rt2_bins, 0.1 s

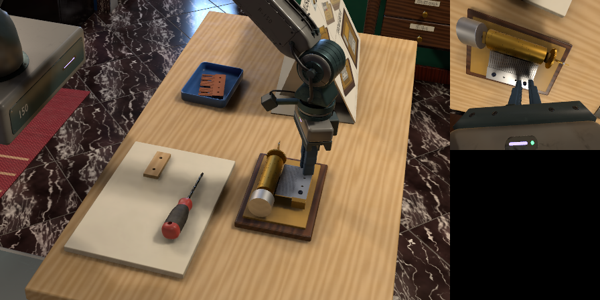R 707 43 61, 0 -1 -100, -40 92 0, 13. Base. Camera 824 -1094 898, -20 79 -58, 96 27 4

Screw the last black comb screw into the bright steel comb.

0 128 128 128 129 128 173 202 128 128 128
